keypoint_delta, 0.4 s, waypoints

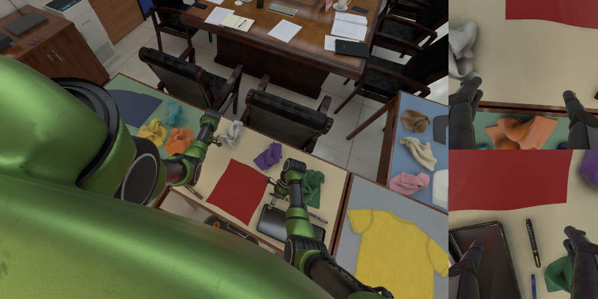R 266 954 208, 0 100 0, 48 0 88, 126, tips 0 -75 146, 12 74 147, -12 74 147. L -91 942 464, 0 100 0, -48 0 -88, 126, tips 0 75 145, 12 -74 147, -12 -74 147. Base. Head 28 63. Camera 1813, 0 90 44, 100 0 0

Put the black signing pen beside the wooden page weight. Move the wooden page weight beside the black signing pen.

R501499497499501500499500500 L501498497499501501499500501 B499499500
